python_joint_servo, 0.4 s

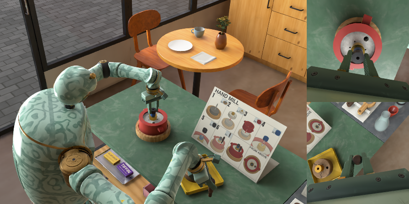R joints 108 64 -88 113 -143 95 33, 580 -339 990, 54 -12 -83, -20 -98 1, 21. L joints 89 50 -73 101 124 -121 -165, 523 264 905, 1 0 -100, -97 -24 0, 30. Torso joints 239. Base. Camera 115 -1107 2034, 23 77 -60, 96 -29 0
right.servo_j([1.879, 1.125, -1.531, 1.971, -2.498, 1.659, 0.575])
right.gripper.move(0.021)
left.servo_j([1.559, 0.875, -1.278, 1.769, 2.173, -2.111, -2.883])
left.gripper.move(0.030)
torso.move(0.239)
base.move(0.000, 0.000, 0.000)

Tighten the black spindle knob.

right.servo_j([1.880, 1.125, -1.531, 1.972, -2.499, 1.661, 0.575])
right.gripper.move(0.000)
left.servo_j([1.554, 0.880, -1.275, 1.780, 2.159, -2.108, -2.893])
left.gripper.move(0.042)
